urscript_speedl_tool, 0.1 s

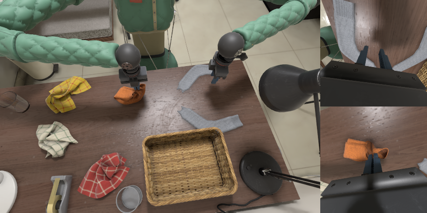R -118 658 384, 0 100 0, 99 0 13, 3. L 247 657 431, 0 100 0, -9 0 -100, 32. Base. Camera 740, -1 92 40, 100 1 0

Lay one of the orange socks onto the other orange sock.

speedl(in_tool([-0.001, -0.072, -0.015, 0.00, 0.00, 0.09]), a=5) # right
rq_move(252) # right
speedl(in_tool([0.000, 0.000, 0.000, 0.00, 0.00, 0.00]), a=5) # left
rq_move(181) # left
set_base([0.000, 0.000, 0.00])
